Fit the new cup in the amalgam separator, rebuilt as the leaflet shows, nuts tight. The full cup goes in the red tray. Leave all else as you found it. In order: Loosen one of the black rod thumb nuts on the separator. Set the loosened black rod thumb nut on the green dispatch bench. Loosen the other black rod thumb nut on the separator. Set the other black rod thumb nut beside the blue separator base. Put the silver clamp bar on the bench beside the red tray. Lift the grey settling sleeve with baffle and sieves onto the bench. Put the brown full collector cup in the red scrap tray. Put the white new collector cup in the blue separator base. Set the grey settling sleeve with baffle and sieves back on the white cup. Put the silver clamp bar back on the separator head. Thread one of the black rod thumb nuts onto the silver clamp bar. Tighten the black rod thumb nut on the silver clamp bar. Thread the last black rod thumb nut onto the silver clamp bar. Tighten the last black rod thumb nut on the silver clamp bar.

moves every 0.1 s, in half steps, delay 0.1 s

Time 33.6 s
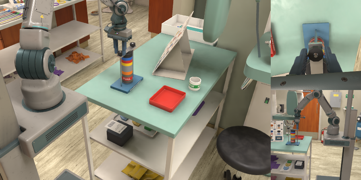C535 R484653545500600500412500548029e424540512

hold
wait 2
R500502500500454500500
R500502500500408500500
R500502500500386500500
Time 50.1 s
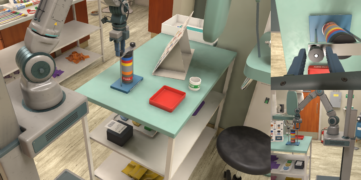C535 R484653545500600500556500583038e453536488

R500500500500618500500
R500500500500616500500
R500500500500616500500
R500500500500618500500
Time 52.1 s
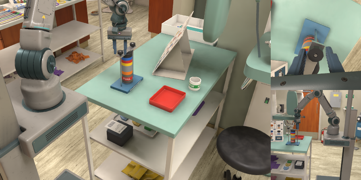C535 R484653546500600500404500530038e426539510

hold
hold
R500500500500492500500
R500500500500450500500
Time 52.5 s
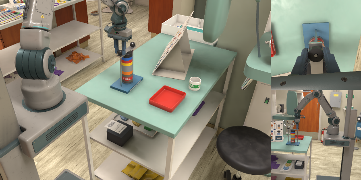C535 R484653546500600500412500548028e425540511

R500500500500406500500
R500500500500384500500
R500500500500380500500
R500500500500380500500
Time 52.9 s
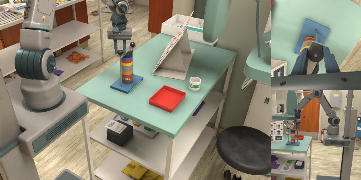C535 R485653545500600500401500484028e431537506

R500500500500380500500
R500500500500380500500
R500500500500380500500
R498500501500380500500
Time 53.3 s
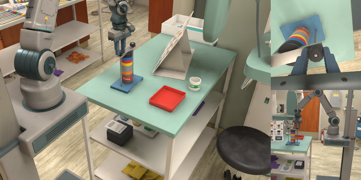C535 R485653545500600500441500420028e435536502

R498500501500380500500
R498500501500380500500
R500500500500380500500
R500500500500382500500
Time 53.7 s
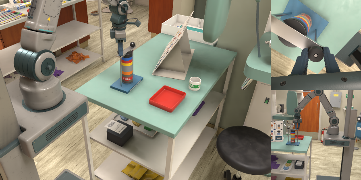C535 R485653546500600500535500406028e441535497

R500500500500382500500
R500500500500380500500
R500500500500380500500
R500500500500380500500
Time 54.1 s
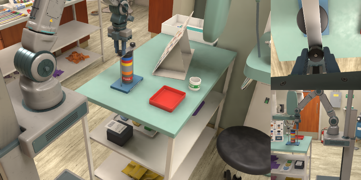C535 R484653546500600500594500467028e446535493

R500500500500380500500
R500500500500380500500
R500500500499382498500
R500500500499382498500
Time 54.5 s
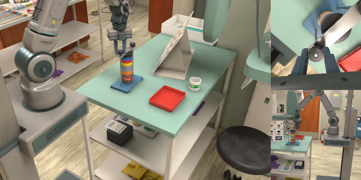C535 R484653546500600500586500552028e451535489

R500500500500380500500
R500500500500380500500
R500500500500380500500
R500500500500380500500
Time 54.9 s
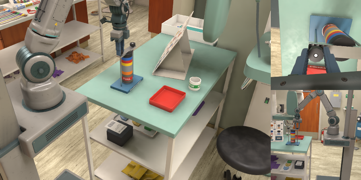C535 R484653545500600500515500599028e457537485

R500500500500388500500
R500500500500430500500
R500500500500474500500
hold
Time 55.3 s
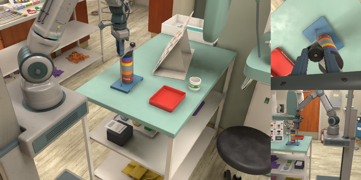C535 R484653545500600500453500588028e460538482

hold
R500500500500548500510
R500500500500598500500
R500500500500618500500
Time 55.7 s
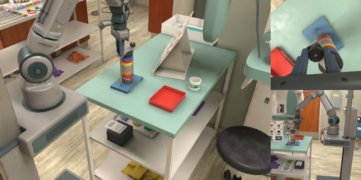C535 R484653545500600500474500597038e458537484

R500500500500620500500
R500498500500620500500
R500498500500620500500
R500500500500618500500
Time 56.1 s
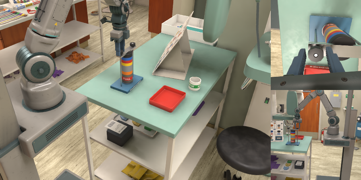C535 R484653546500600500558500582038e452535488

R500500500500618500500
R500500500500620500500
R500500500500620500500
R500500500500618500500
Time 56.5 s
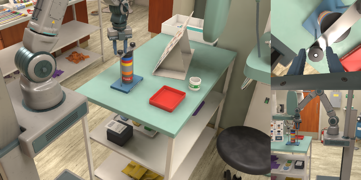C535 R484653546500600500600500508038e447535492

R500500500500618500500
R500500500500620500500
R500500500500620500500
R500500500500618500500
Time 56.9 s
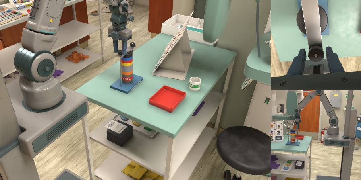C535 R484653546500600500570500428038e442535496

R500500500500618500500
R499500498500620500500
R500500500500620500500
R500500500500620500500
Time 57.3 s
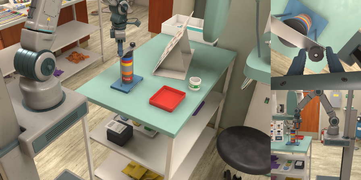C535 R484653545500600500489500401038e437536500

R500500500500618500500
R499500498502618499500
R500500500502612499479
R500500500500572500500
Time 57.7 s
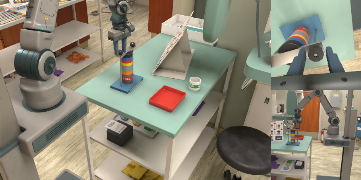C535 R484653545500600500417500444038e432537504

hold
hold
R500500500500492500500
R500500500500454500500
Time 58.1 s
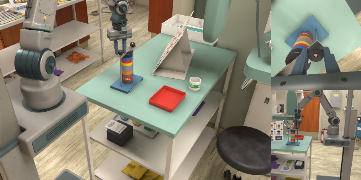C535 R484653546500600500407500462029e431537505

R500500500500412500500
R500500500500392500500
R500500500500388500500
R500500500500388500500
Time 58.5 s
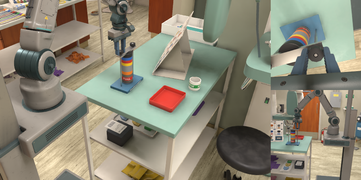C535 R484653546500600500447500415029e436536501

R500500500500388500500
R500500500500388500500
R500500500500388500500
R500500500499388498500
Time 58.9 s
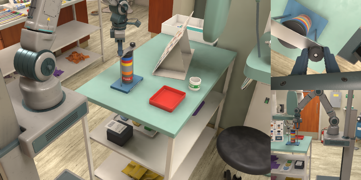C535 R484653545500600500526501404029e441535497

R500500500499388498500
R500500500500388500500
R500500500498388501500
R500500500499388498500
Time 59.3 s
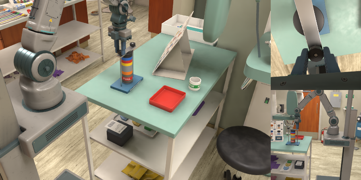C535 R484653545499600500589501454029e445535493

R500502500499390498500
R500502500499390498500
R500502500500388500500
R500502500500388500500
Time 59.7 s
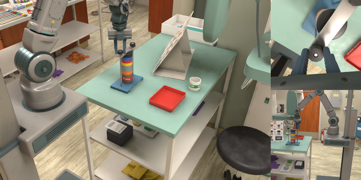C535 R484653545500600500595500533029e450535490

R500502500499388498500
R500502500499388498500
R500502500500388500500
R500502500500388500500
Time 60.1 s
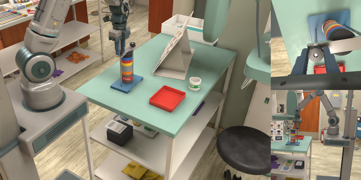C535 R484653545500600500540500592029e455536486

R500502500500388500500
R500500500500388500500
R500498500500396500500
R500496500500434500500
